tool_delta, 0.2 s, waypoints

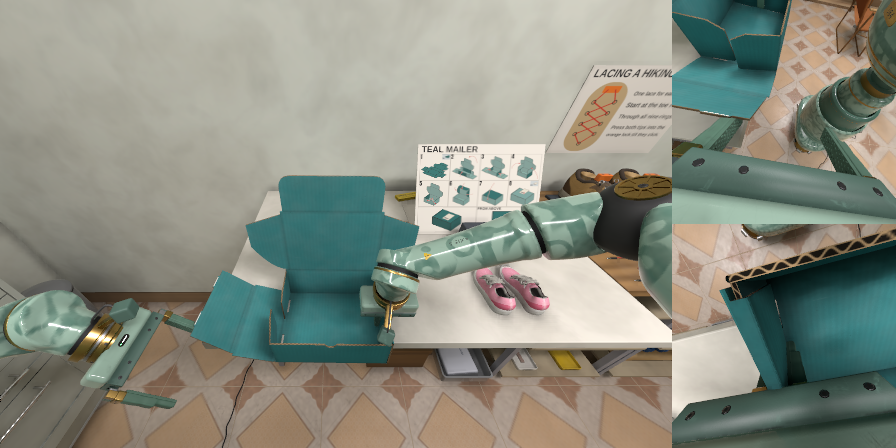R 106 524 305, 0 99 14, -100 0 1, 9. L -277 470 190, 70 71 2, -2 6 -100, 108. Base. Head 0 38. Camera 1395, 0 61 79, 100 0 0

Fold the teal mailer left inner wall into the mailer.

R501501503500499499491 L534483498499497528501 B500500500 E500501
